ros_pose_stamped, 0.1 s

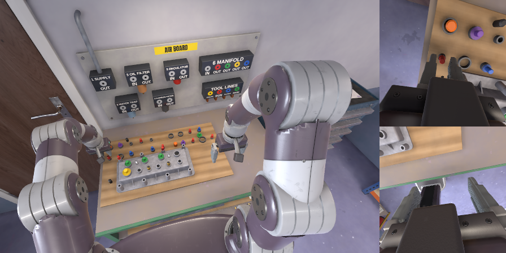R 338 -237 251, 0 0 -100, 0 -100 0, 94. L 588 286 64, 20 1 -98, 7 -100 0, 25. Base. Camera 19 -17 851, 63 -15 -76, -23 -97 0
right_pose: {position: {x: 0.3384, y: -0.2375, z: 0.2509}, orientation: {x: -1.000, y: 0.000, z: 0.001, w: 0.000}}
right_gripper: {position: 0.0940}
left_pose: {position: {x: 0.5881, y: 0.2857, z: 0.0642}, orientation: {x: -0.994, y: -0.037, z: -0.103, w: 0.003}}
left_gripper: {position: 0.0254}
base: {forward: 0.0000, left: 0.0000, turn_left: 0.000}

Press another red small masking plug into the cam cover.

right_pose: {position: {x: 0.3381, y: -0.2376, z: 0.2510}, orientation: {x: -1.000, y: 0.000, z: 0.001, w: 0.000}}
left_pose: {position: {x: 0.5868, y: 0.2852, z: 0.0512}, orientation: {x: -0.994, y: -0.037, z: -0.103, w: 0.003}}
base: {forward: -0.0001, left: 0.0002, turn_left: 0.000}
